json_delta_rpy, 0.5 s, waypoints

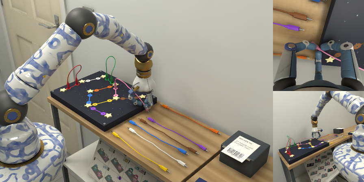R 598 -40 28, 4 4 -100, 29 96 5, 14, tips 0 -16 133, 13 7 131, -13 7 132. Base. Camera -247 -901 788, 59 63 -50, 72 -69 -2

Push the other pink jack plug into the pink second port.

{"arm": {"position": {"x": 0.0, "y": -0.2, "z": -1.4}, "rotation": {"roll": -0.1, "pitch": 0.1, "yaw": 0.0}, "grip": 0.05, "thumb": {"thumb_x": 0.0, "thumb_y": -0.5, "thumb_z": -0.1}, "index": {"index_x": -5.5, "index_y": -3.0, "index_z": 1.3}, "middle": {"middle_x": 4.1, "middle_y": -2.3, "middle_z": 1.0}}, "base": {"forward": 0.1, "left": 0.1, "turn_left": 0.0}}
